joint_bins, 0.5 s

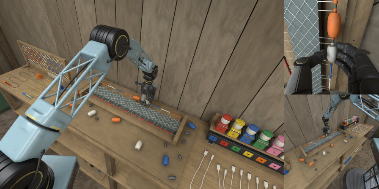R joints 28 59 -3 75 4 47 -4, 757 -406 76, -2 1 -100, 88 -48 -2, 27, tips 0 -24 174, 30 20 176, 0 26 178, -30 21 177. Torso joints 603. Base. Camera -111 -324 878, 76 -4 -65, 1 -100 7

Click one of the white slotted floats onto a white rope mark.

128 122 127 130 129 132 131 52 128 105 137 128 139 132 128 144 133 128 140 132 129 128 128 128
